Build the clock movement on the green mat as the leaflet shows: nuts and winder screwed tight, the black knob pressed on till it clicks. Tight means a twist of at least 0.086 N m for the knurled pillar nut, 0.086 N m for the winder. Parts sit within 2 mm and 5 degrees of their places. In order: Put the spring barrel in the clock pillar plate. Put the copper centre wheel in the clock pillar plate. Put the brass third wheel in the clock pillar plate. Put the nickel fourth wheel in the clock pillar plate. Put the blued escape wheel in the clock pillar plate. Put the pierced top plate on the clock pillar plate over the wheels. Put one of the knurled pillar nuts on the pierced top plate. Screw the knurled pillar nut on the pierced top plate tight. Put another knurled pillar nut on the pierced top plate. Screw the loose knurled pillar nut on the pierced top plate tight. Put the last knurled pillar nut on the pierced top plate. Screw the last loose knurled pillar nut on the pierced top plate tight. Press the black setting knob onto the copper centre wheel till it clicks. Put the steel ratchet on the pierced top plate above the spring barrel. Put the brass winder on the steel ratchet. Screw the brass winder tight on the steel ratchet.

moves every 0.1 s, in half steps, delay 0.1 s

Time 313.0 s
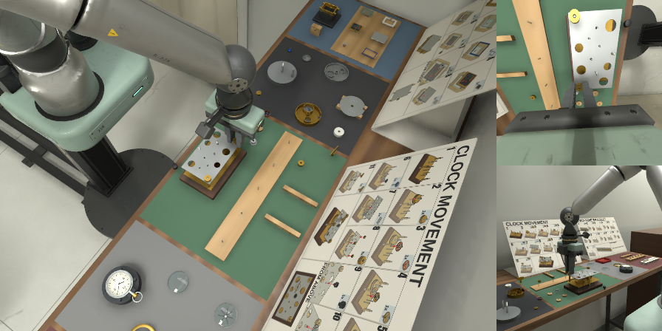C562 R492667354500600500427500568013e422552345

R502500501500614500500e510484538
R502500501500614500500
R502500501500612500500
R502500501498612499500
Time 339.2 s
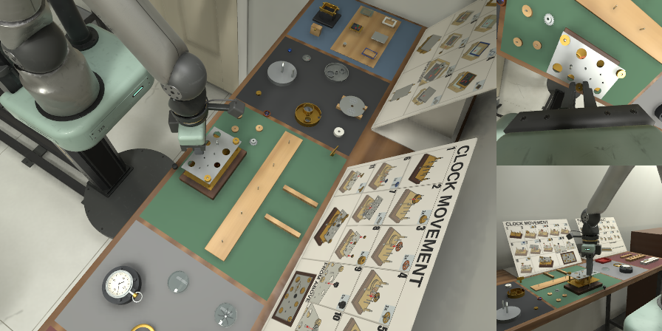C562 R472667350500600500499500400013e417540373

hold
hold
hold
hold
R502500501500486500500
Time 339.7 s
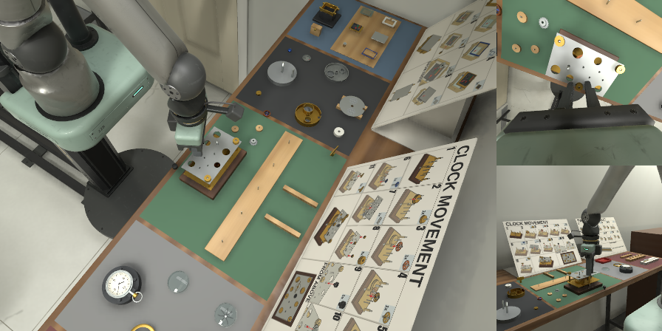C562 R472667350500600500493500400021e417540373

R502502501500466500500
R500502500500432500500
R500500500500402500500e492500483
R500500500500390500500
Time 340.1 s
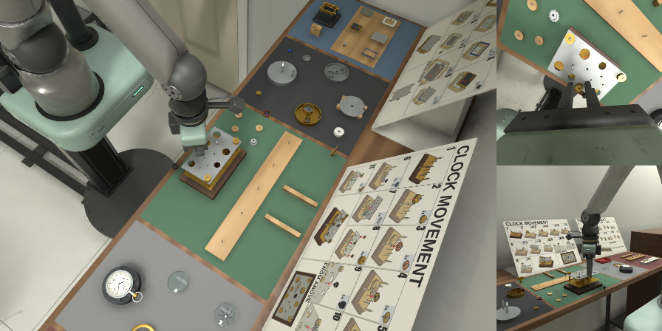C562 R472667350500600500522500402021e417540372

R500500500500386500500
R499500502500386500500
R500500500500386500500
R500500500502388501500
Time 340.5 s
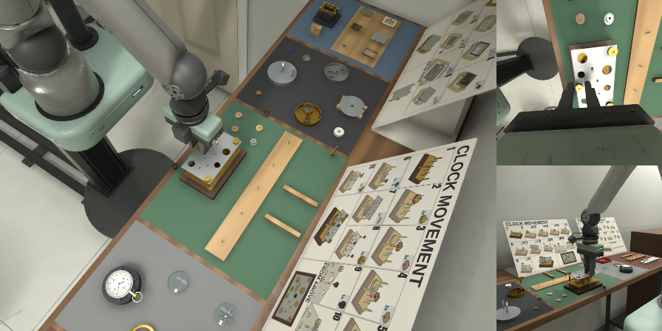C562 R472667350500600500588500453021e416540369

R500500500502388501500e490504475
R500500500500386500500
R500500500500386500500
R500502500500386500500
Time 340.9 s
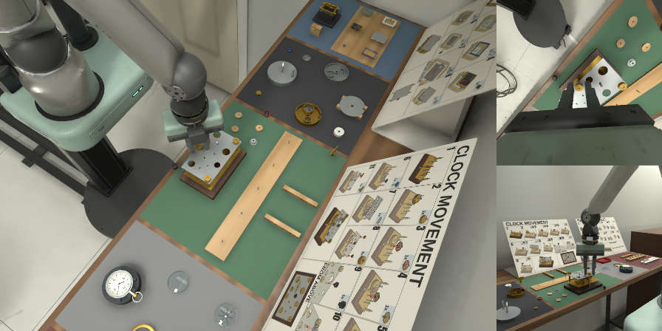C562 R472667350500600500593500537021e414541364

R501502498500388500500
R500500500502388501500e486508469
R500500500502386501500
R498500499500386500500
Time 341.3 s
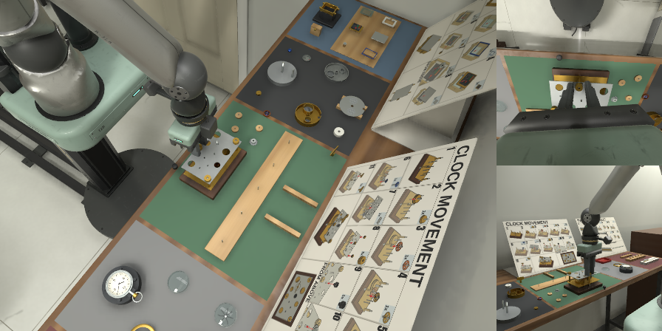C562 R472667350500600500531500595021e412542359

R500500500500388500500e485510465
R500500500500388500500
R501500498501386498500
R501500502500386500500
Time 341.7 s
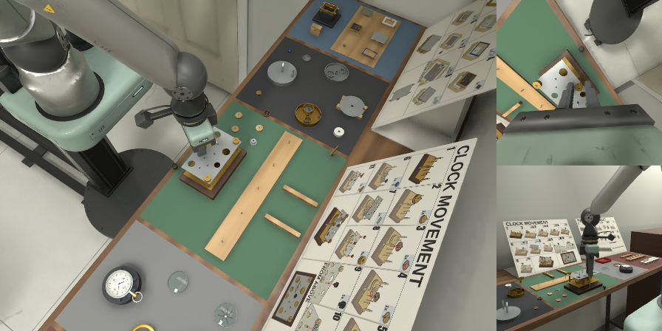C562 R472667350499600500447500585021e408544351

R500502500500388500500e484524446
R500502500500388500500
R498500499500388500500
R500500500500388500500
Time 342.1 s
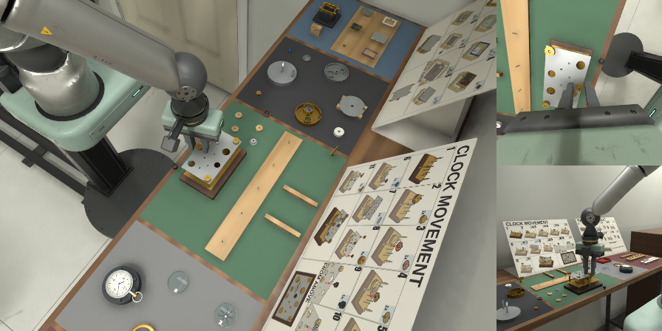C562 R472667350500600500401500514021e404549340

R500500500502392501500
R502500501502420501500e486534453
R502500501500454500479
R500500500500480500500
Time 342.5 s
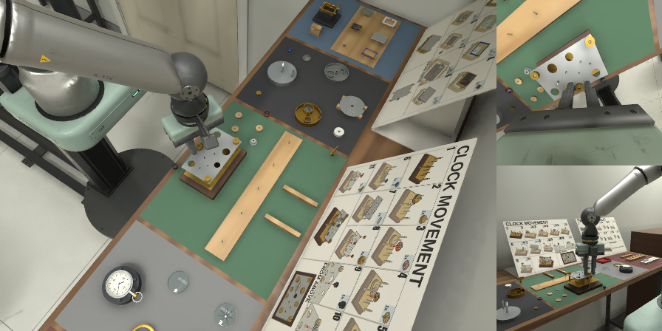C562 R472667350499600500419500442021e401557329

R500500500500494500500
hold
hold
hold
R499500502500516500500
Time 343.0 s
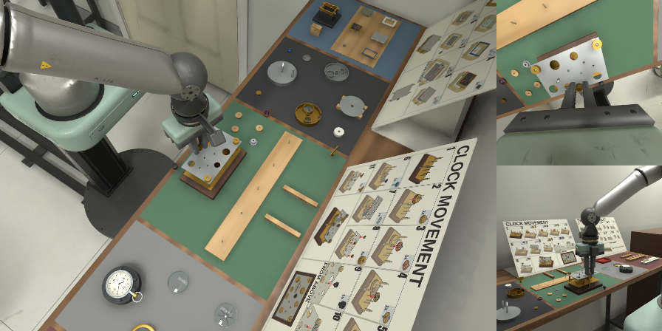C562 R472667350499600500425499434013e401558328

R499500502500536500500
R499502502500568500500
R499502502500598500500
R499502502500612500500
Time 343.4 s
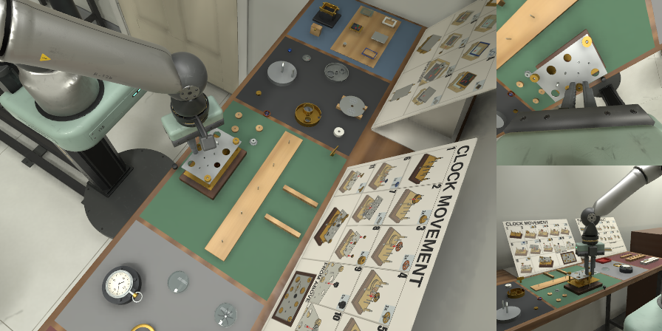C562 R472667350499600500409500458013e402554332

R499502502500614500500e519470553
R501502502500614500500
R501502502499614502500
R501502502499612502500
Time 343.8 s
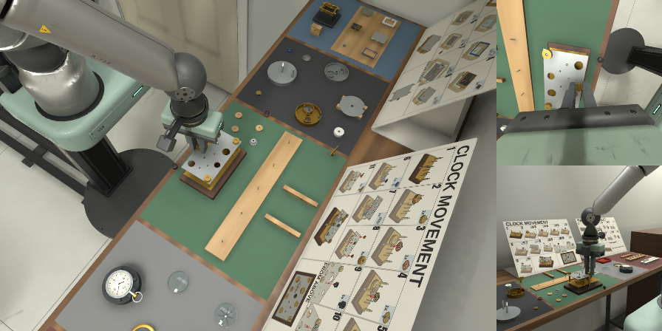C562 R472667350500600500409500542013e406547344

R501502502500612500500
R501502502500614500500e515488537
R501502502500614500500
R502502501500614500500
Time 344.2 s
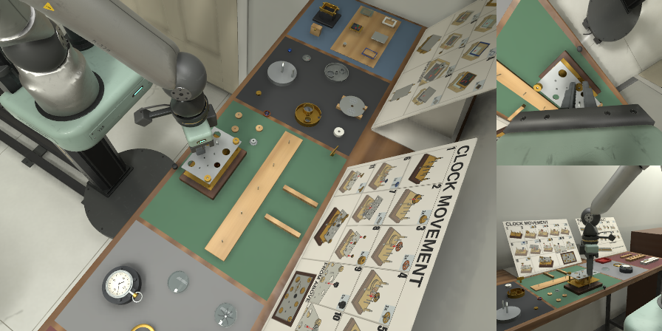C562 R472667350500600500474500596013e409543354

R502502501500614500500
R502502501499614502500
R502502501499614502500e511496520
R502502501500614500500
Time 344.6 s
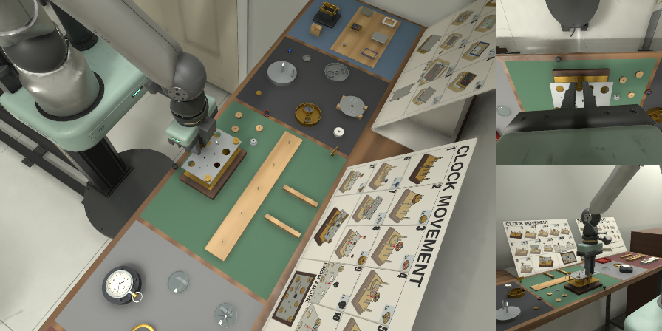C562 R472667350500600500557500582013e413541362

R502502501498612499500
R502502501498612499500
R500502500500614500500
R500502500500614500500
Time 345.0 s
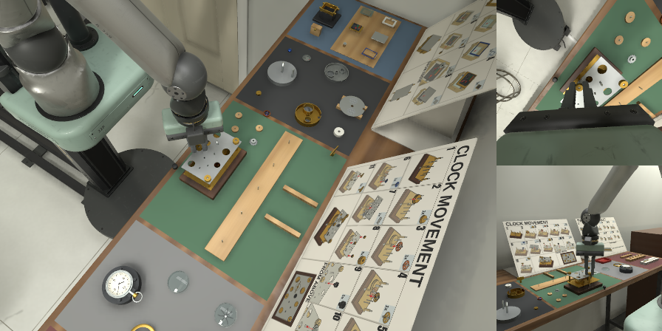C562 R472667350500600500600500509013e415541366

R500500500500614500500
R500500500500614500500e508498510
R500500500500612500500
R500500500499614502500
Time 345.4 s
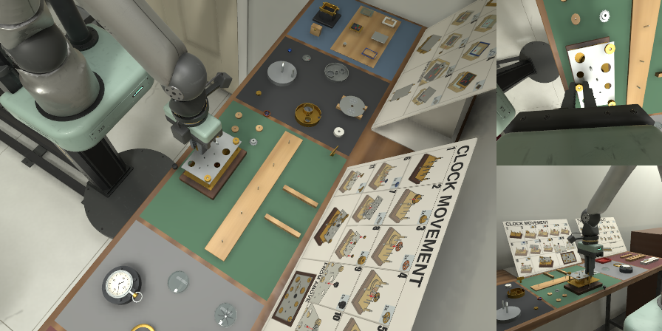C562 R472667350500600500563500422013e417540371

R500500500499608502500
R500500500500580500500
R500500500500546500514
R499500502500522500509
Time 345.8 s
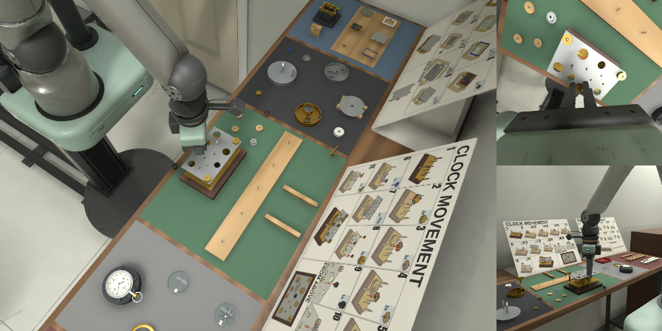C562 R472667350500600500502500400013e418540373

hold
hold
hold
hold
R501500498500480500500
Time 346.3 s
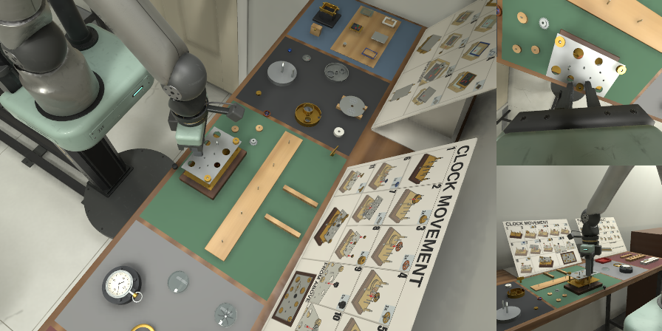C562 R472667350500600501493501400022e418540373

R501500498500456500500
R500500500500426500500
R500500500500398500500e490502483
R500502500500386500500
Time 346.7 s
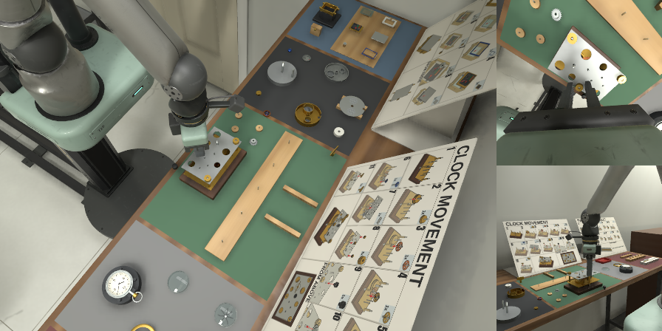C562 R472667350500600500535500407022e417540371

R500500500500384500500
R499500502500384500500
R500500500502384501500
R501500498502382501500
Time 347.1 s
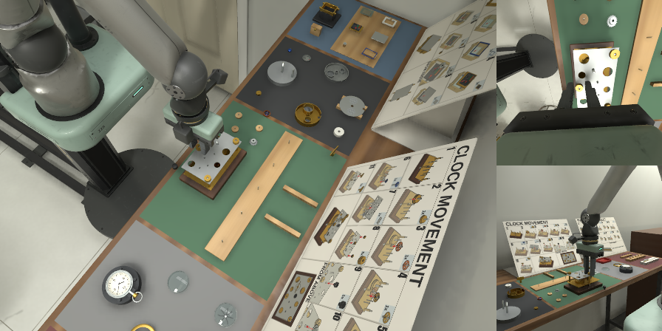C562 R472667350500600500591500458022e416540369

R500500500500382500500e488502474
R498500499500384500500
R499500498502384501500
R502502501502384501500
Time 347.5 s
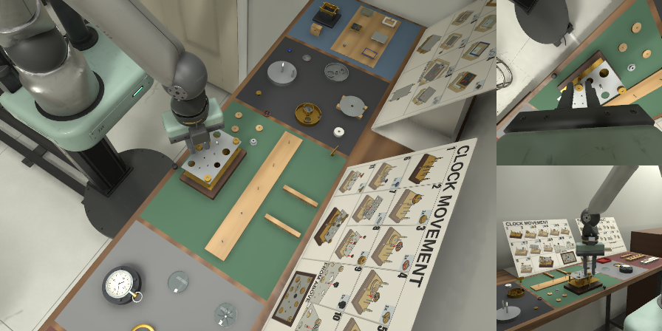C562 R472667350499600500583501555022e413541362

R500500500501384498500
R500500500501382498500
R500500500500382500500e486510467
R500500500500384500500
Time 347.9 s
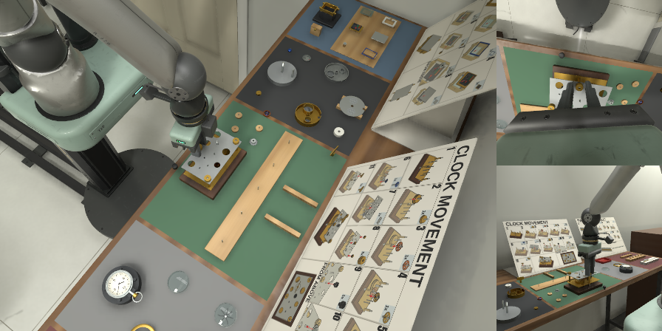C562 R472667350500600500520500598022e411542359

R500500500500390500500
R500500500500414500500
R501500498500446500478
R500500500500474500500
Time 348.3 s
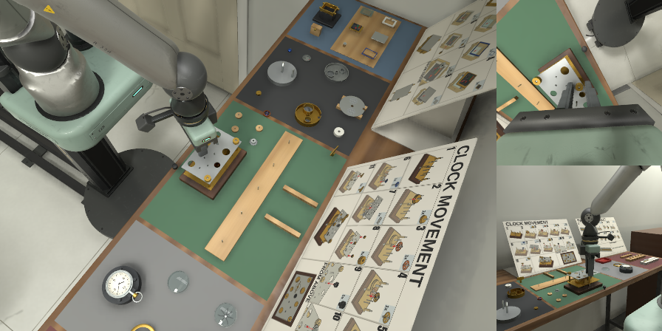C562 R472667350500600500444500583022e408544352

hold
hold
hold
hold
R502500501500516500500
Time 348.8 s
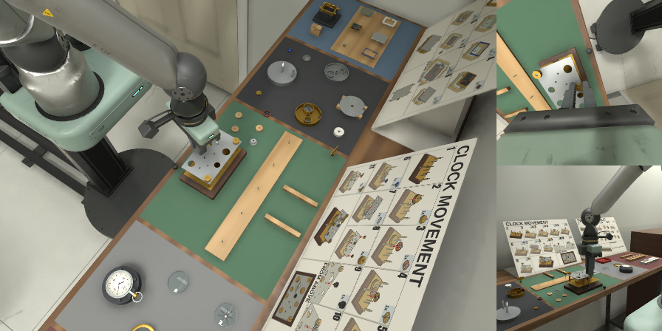C562 R472667350500600500434500575013e408545350

R502500501500538500500e504496507
R502500501500572500500
R500500500500604500500
R502500501500616500500
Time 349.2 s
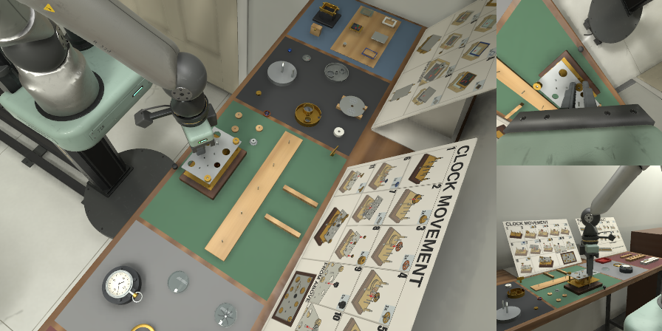C562 R472667350500600500481500598013e410543355

R502500501498618499500
R502500501498618499500
R501500498500618500500e509496521
R501500498500618500500
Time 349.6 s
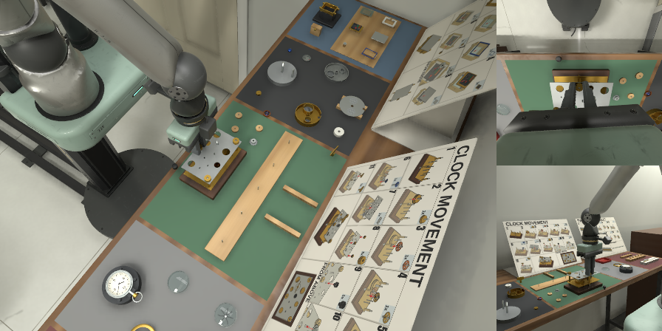C562 R472667350500600500565500576013e413541362

R501500498500618500500
R501500498500618500500
R501500498498618501500
R501500498498618501500
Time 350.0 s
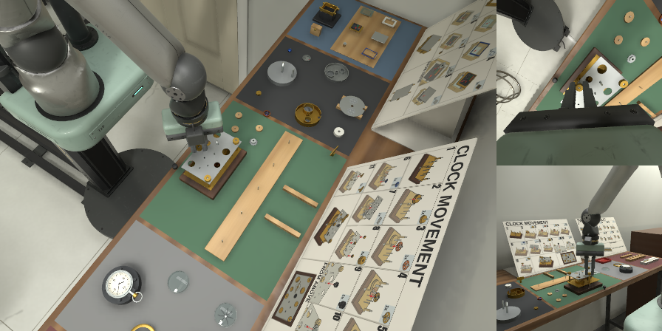C562 R472667350500600500600500496013e415540367

R501500498500616500500
R501500498500616500500e505500512
R501500498500616500500
R501500498500618500500
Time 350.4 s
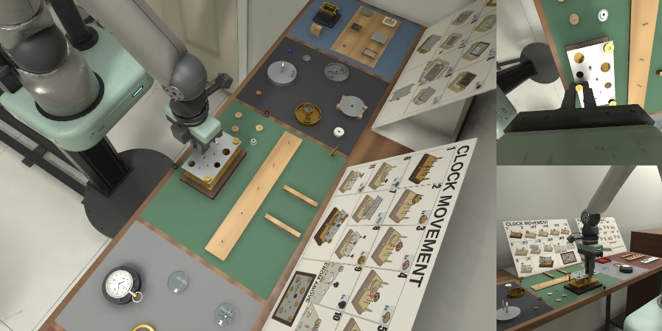C562 R472667350500600500560500420013e417540370

R500500500499612502500
R498500499499586502500
R500500500498554499500
R500500500498528499500
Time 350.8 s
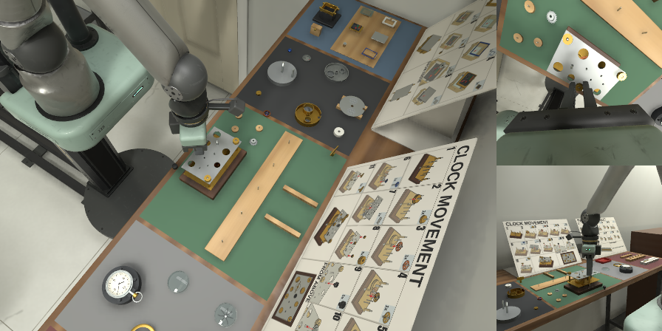C562 R472667350500600500504500400014e418540373

hold
hold
R500500500500500500515
R500500500500500500508
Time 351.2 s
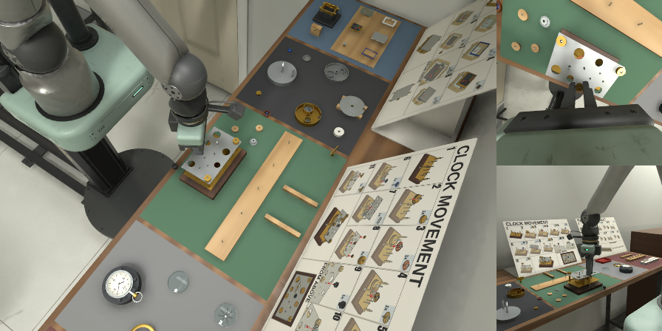C562 R472667350500600500496500400017e418540373

hold
hold
hold
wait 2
R500484500
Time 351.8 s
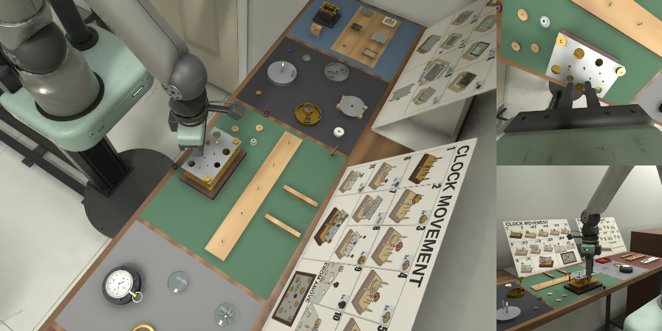C562 R472667350500600500496500400022e418540373

R498468499502498499506
R490464497504490493500
R485470494507478483500
R477486492509468475500
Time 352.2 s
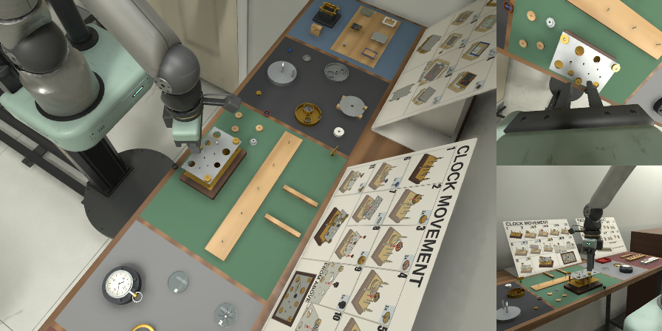C562 R471661349504600502502502400028e413538376

R470500490512462472500
R470506490512458470500
R470506490513458468500
R470508490513456468500
